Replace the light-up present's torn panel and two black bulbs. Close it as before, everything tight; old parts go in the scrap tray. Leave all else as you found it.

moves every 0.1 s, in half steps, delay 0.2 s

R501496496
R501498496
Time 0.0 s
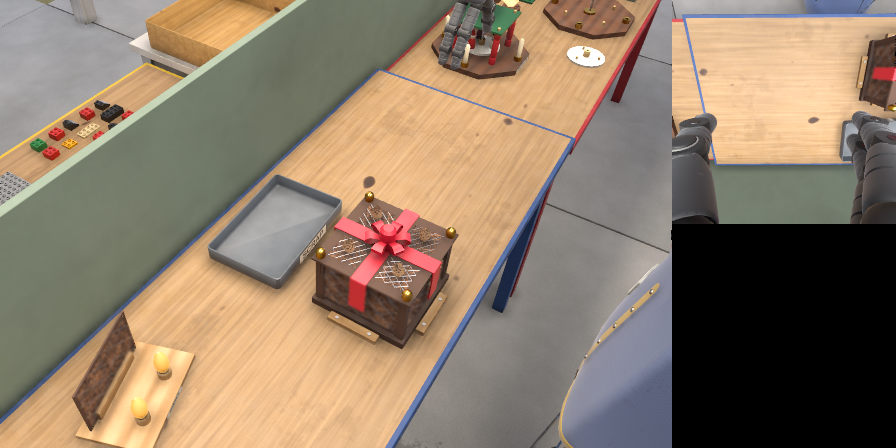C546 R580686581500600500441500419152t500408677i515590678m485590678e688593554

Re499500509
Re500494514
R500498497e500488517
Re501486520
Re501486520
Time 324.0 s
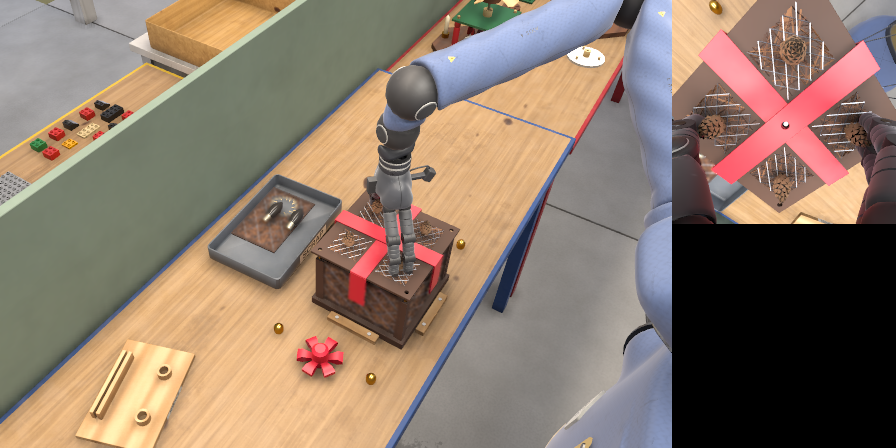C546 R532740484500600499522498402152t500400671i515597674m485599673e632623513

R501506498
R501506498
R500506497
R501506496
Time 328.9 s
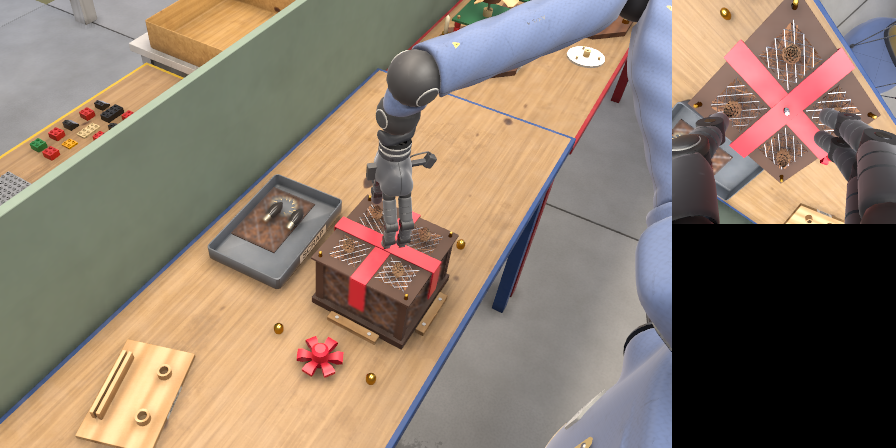C546 R531731484500600500522500402110t500420681i515554681m485551681e633619511

R482496404500450500500t500518499i500489500m500488500e452480488
R483496392500442500500t500516499i500488499m500488500e444478485
R483498392497440500500t500512500i500488500m500488500e441480483
R483496392497442500500t500509500i500488500m500488500e439480482
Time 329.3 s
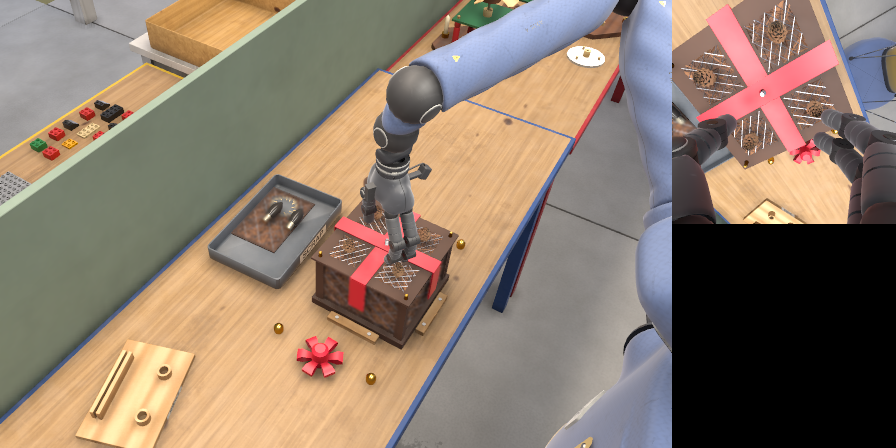C546 R529731470500600501547501412092t500435677i515552678m485546678e625614509

R483496392497442500500t500509500i500488500m500488500e433480477
R483498392499440502500t500511500i500488500m500494500e431480473
R482502394499442502500t500512500i500489500m500495500
R483518402497448500500t500512500i500495500m500496500
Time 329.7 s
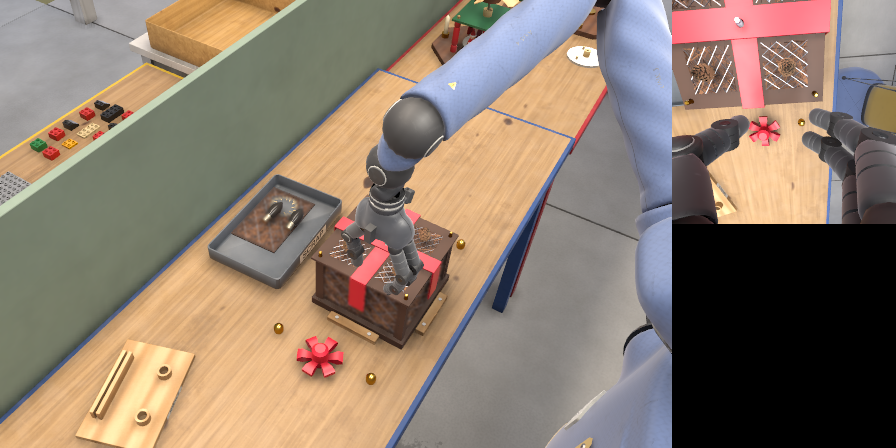C546 R525731447500600501580500440063t500449677i515537678m485532678e610608503

R486542419498458499500t500512500i500496500m500497500
R493574451498474499500t500513500e430538499
R498596479t500503499i500496499m500497499e445558515
R503604495499498502500t500509497i500491498m500491498e457574523
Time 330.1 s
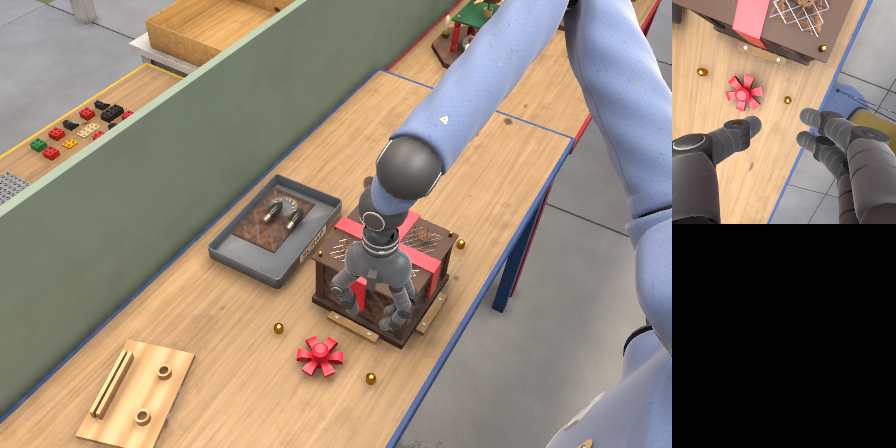C546 R522735427501600501597500474041t500464677i515527678m485526678e592607497

R502604497t500503500i500498500m500499500e457578523
R501600496499500502500t500511498i500495499m500495499e462576522
R501592496t500500501i500505501m500505501e466572517
R502572497t500498501e476558513
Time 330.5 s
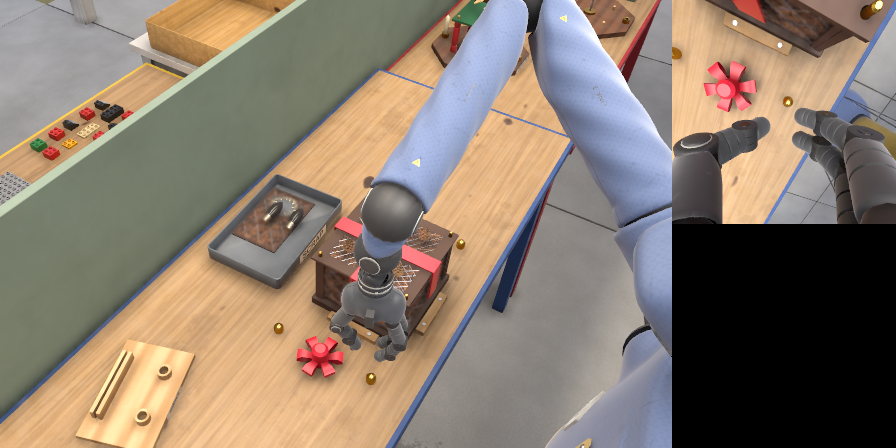C546 R521760425501600500598499479025t500474676i515521677m485521677e577623500

R501548498
R501522498
hold
hold
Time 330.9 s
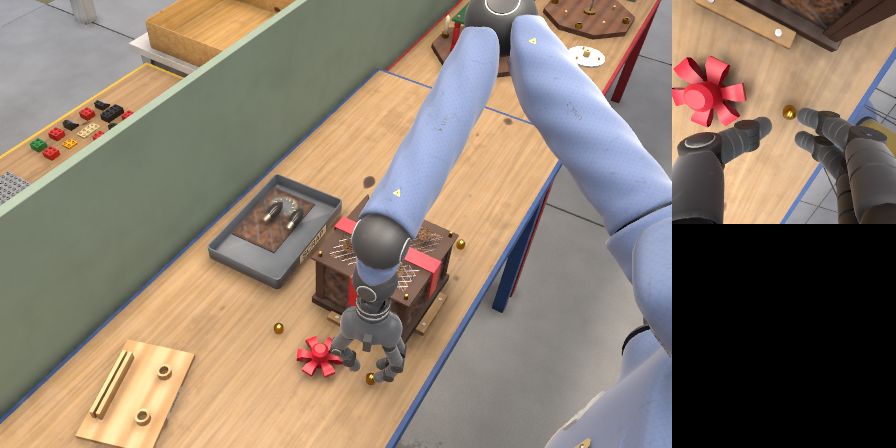C546 R521773425501600500598499479029t500474676i515525678m485525678e572631501

hold
R504510501
R509524504
R508532503
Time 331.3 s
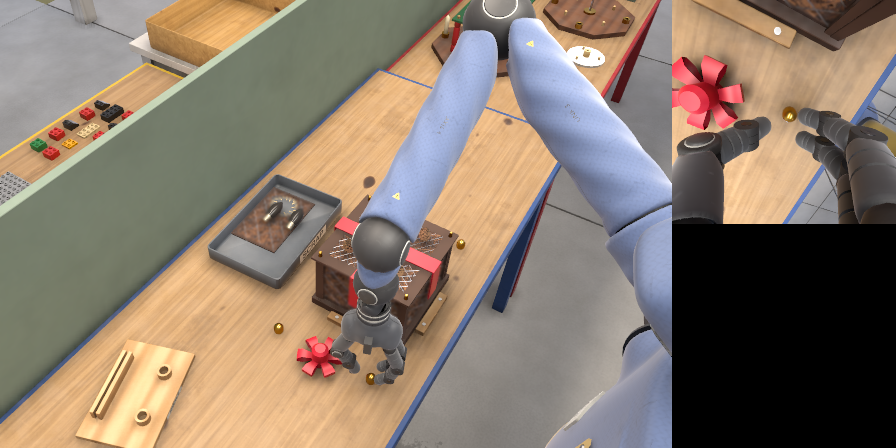C546 R521774425500600500598500479030t500473676i515525678m485525678e572633502

R503528500
R500516497
hold
hold
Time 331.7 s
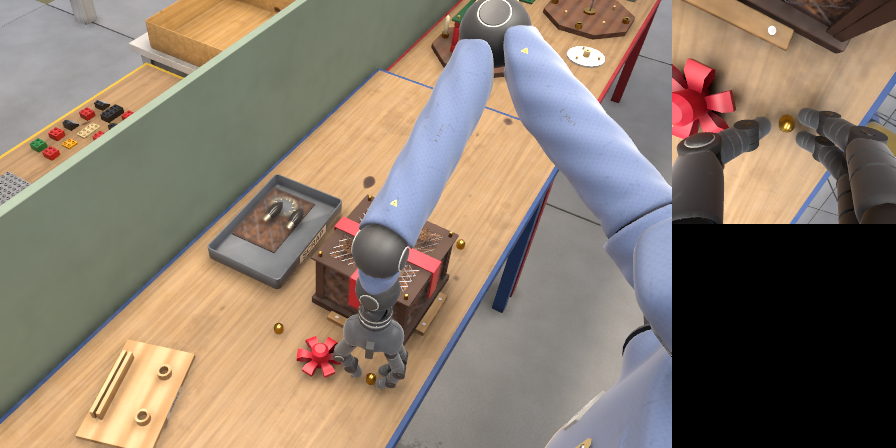C546 R523781426500600500598500479030t500473676i515526678m485525678e571638503

hold
Rt500508500i500492500m500492500
Rt500501500i500499500m500499500
Rt500505499i500496499m500496499
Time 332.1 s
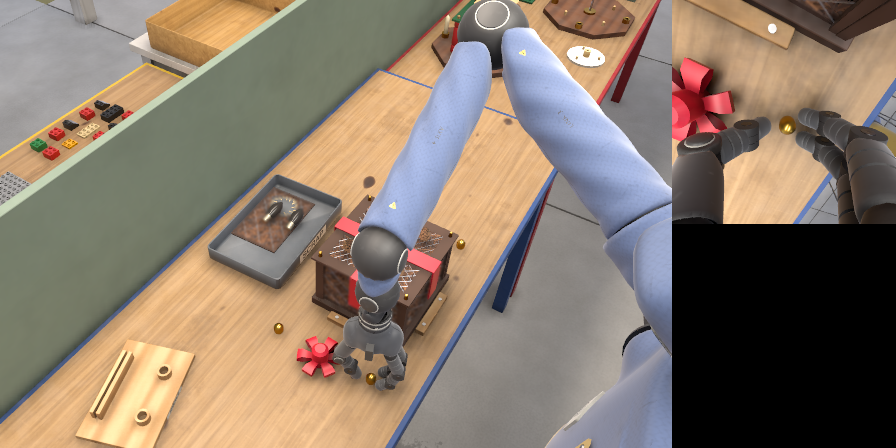C546 R523781426500600500598500479029t500474676i515525678m485525678e571638503

Rt500505500i500495500m500495500
Rt500504500i500496500m500496500
Rt500504500i500496500m500496500
Rt500504500i500495500m500496500
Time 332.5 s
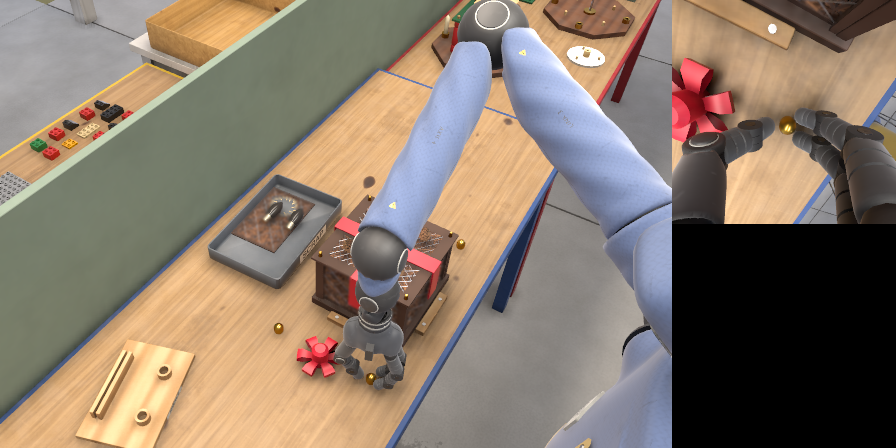C546 R523781426500600500598500479019t500479676i515520678m485520678e571638503

Rt500503499i500497499m500498499
Rt500507497i500495498m500495498
Rt500509496i500494497m500493497
R500488497
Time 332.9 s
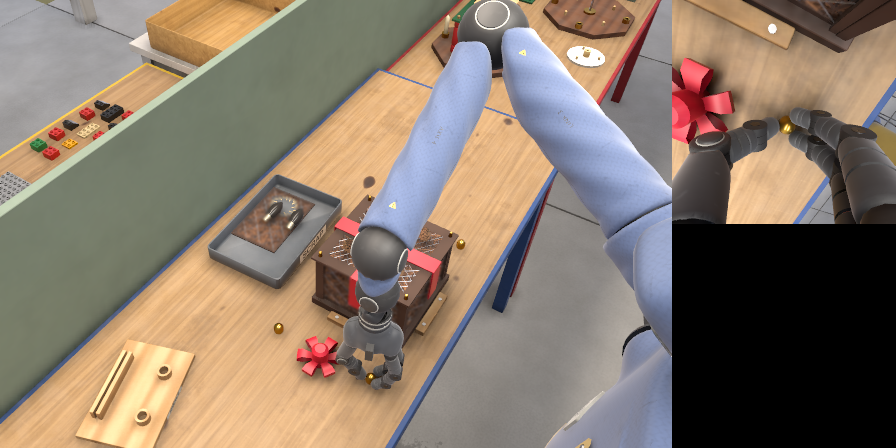C546 R523781426500600500598500479011t500483676i515516678m485517678e571638503

R500466497t500508497m500492497e512474496
R500440497i500496499e523452495
R500416497
R503404500m500491497
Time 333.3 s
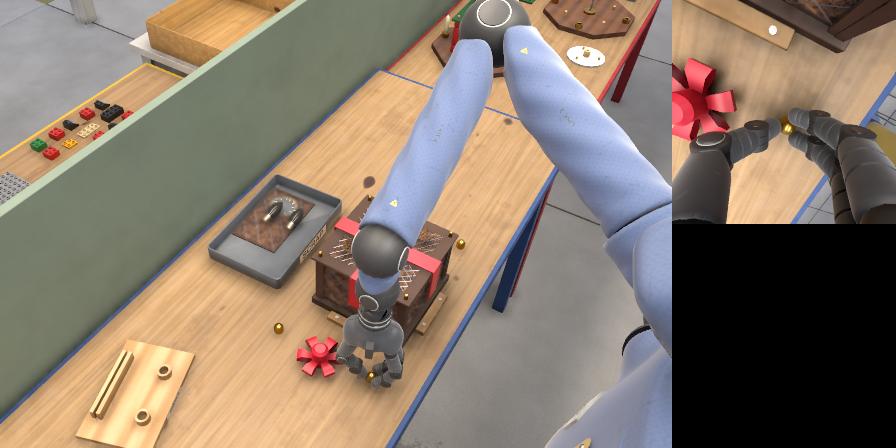C546 R522778426500600500598500479007t500485675i515514676m485516677e572636503

R505398503500502500500t500508497i500495498m500490497e555434495
R507398507500506500500e563430493
R511398512501508498500t500509497
R519402521501512498500i500495499
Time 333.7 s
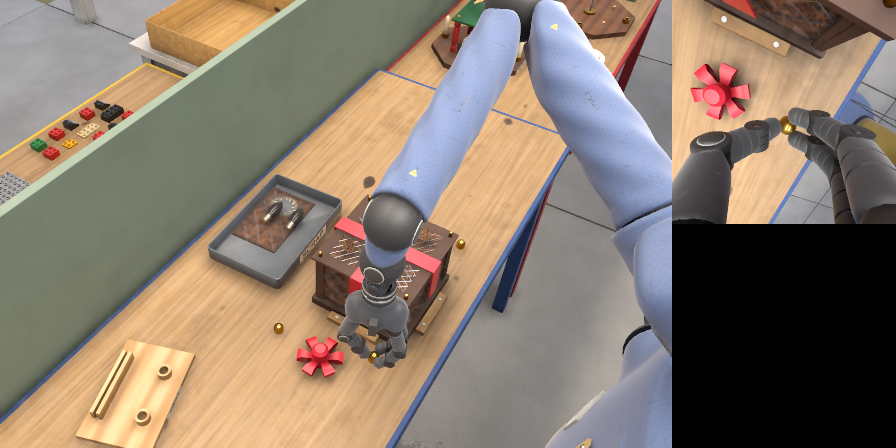C546 R523759426500600500598500479007t500486675i515514677m485516677e581621501

R527406531498516499500
R538420544498522499500e607470512
R548442556501528498500t500510496i500494498m500489496
R552474559501530498500
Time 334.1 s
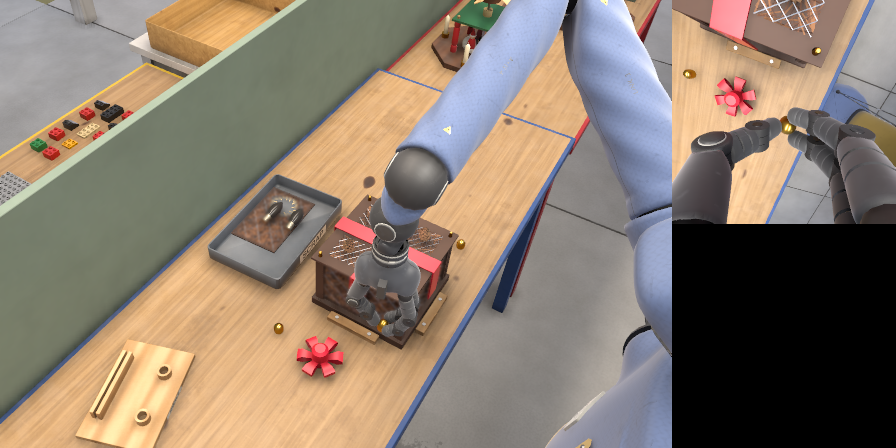C546 R527738431499600500595501470006t500486675i515513677m485516678e598609501

R548512553501528498500i500495498m500495499
R534536539501522498500t500491504i500505502m500507503
R516540516i500506503e508526516
R504524501
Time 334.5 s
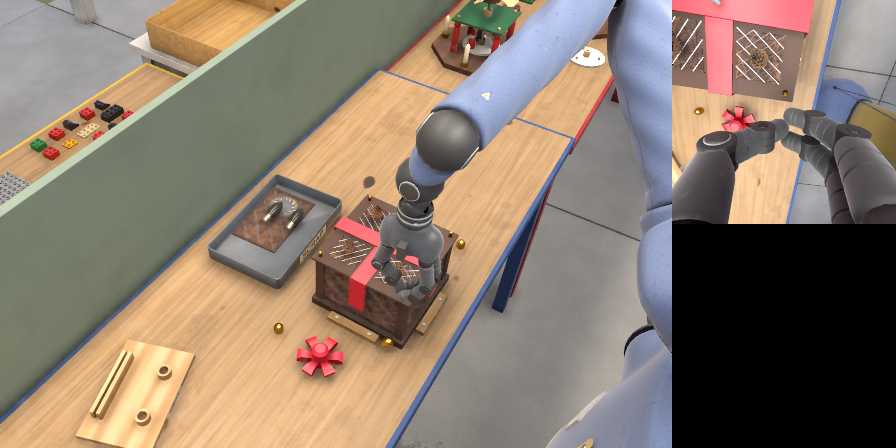C546 R537733443499600500587500451000t500494672i515508675m485507675e619610506

Rm500502501
hold
hold
R501498498500502500500
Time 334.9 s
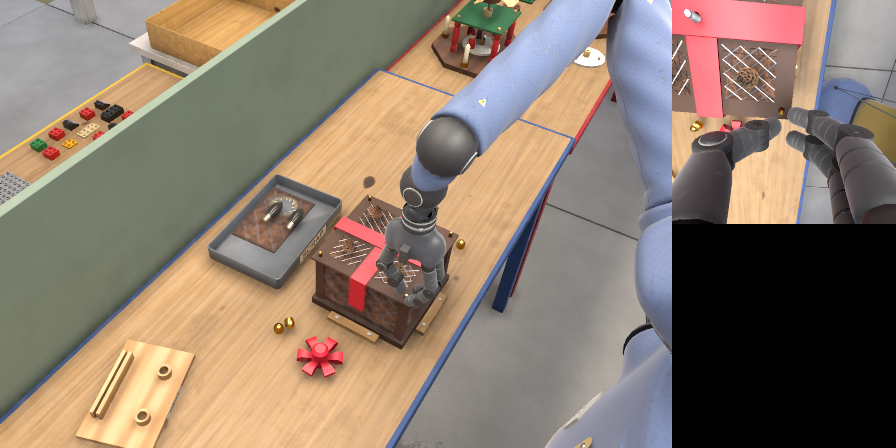C546 R539738446500600500585500447006t500485676i515514678m485514678e619613507

hold
R500498497
hold
R500488497t500493500i500507500m500507500
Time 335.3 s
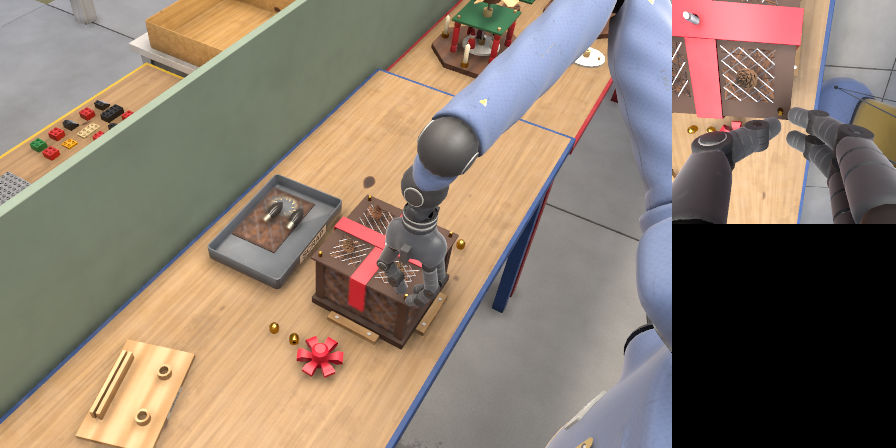C546 R539738446500600500585500447006t500485676i515514678m485514678e619613508

R500468497t500488500i500512500m500511500
R488452499500508500500m500510500
R464454502500520500500
R442470506500530500500e468484487
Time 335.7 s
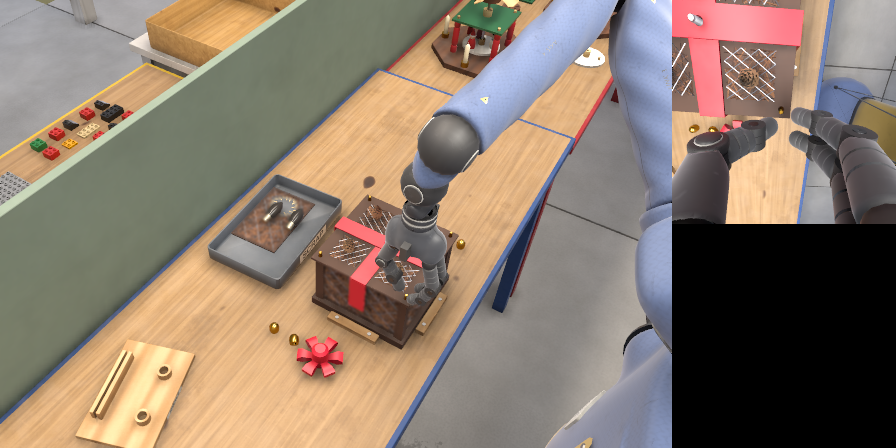C546 R539736446500600500585500447018t500479676i515519678m485519678e620612507

R430488509501536498500e451492490
R427498510501538498500e447500492
R428502508500538500500e450508494
R431500508502538501500e452508495
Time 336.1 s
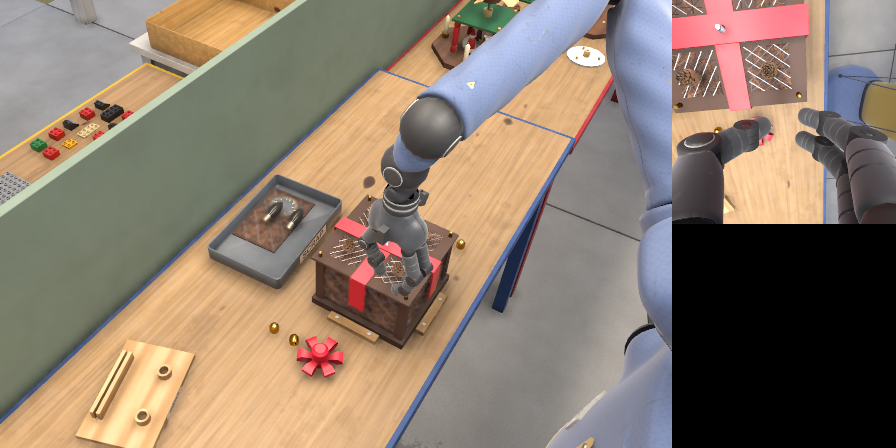C546 R529729447500600500573500431030t500473676i515526678m485525678e614608504

R433500509502538501500e450508494
R431502508502538501500e450510494
R430506509502536501500e449514493
R428510508502538501500e446518494
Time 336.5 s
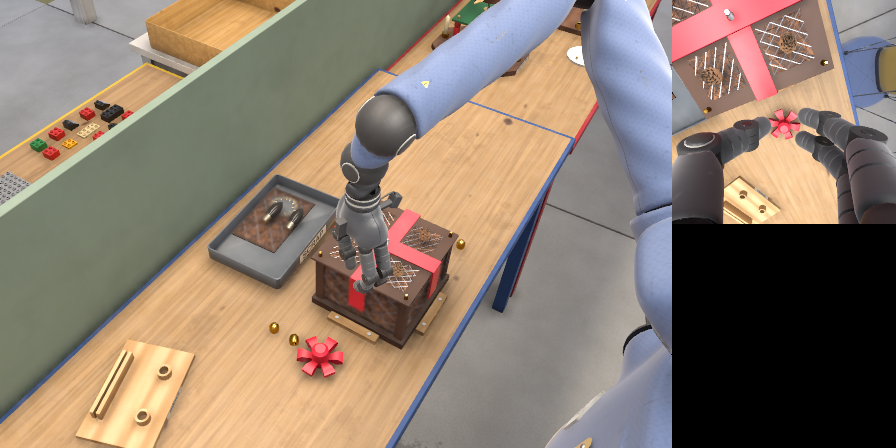C546 R514730450501600500550499414030t500473676i515526678m485525678e602609502

R430518509500538503500e447522495
R430528509500538503500
R433538509502536501500
R431548508502536501500
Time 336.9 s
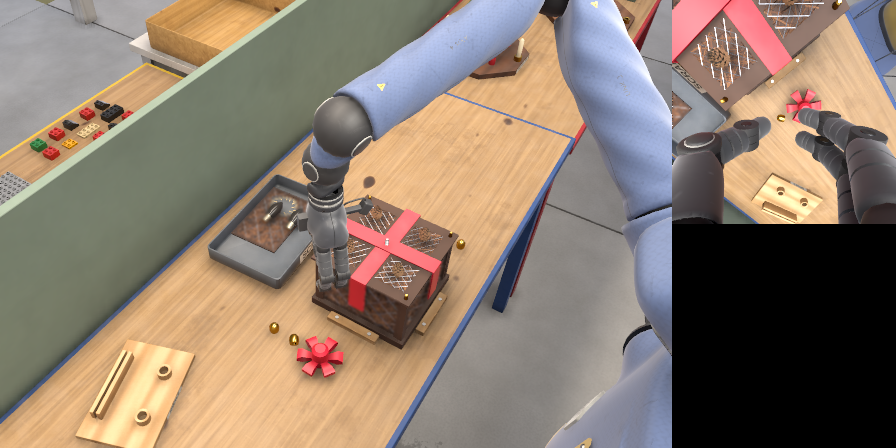C546 R498733452501600500524500403030t500473676i515526678m485525678e590611500

R431562508502536501500
R438578508502534501500e438558498
R448590505502530501500e441564500
R460596504500522503500e451572504
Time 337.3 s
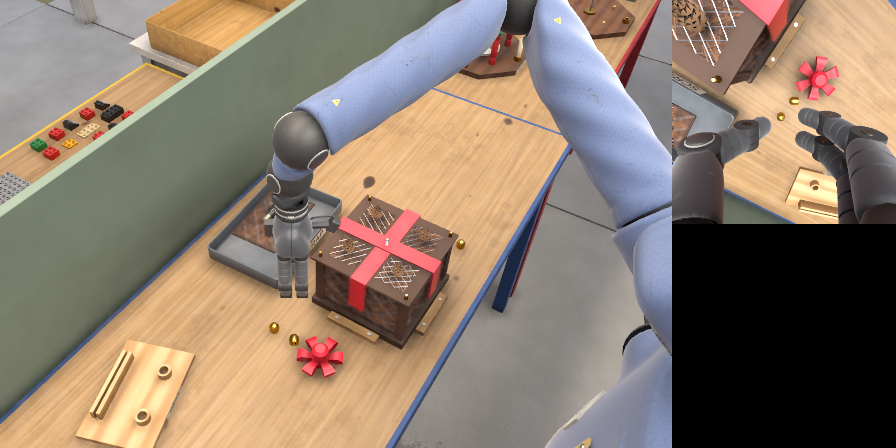C546 R482745455501600500494500400030t500473676i515526678m485525678e572623498

R476598503500514503500e463572508
R489590502500508503500e471564506
R497566498
R501540496
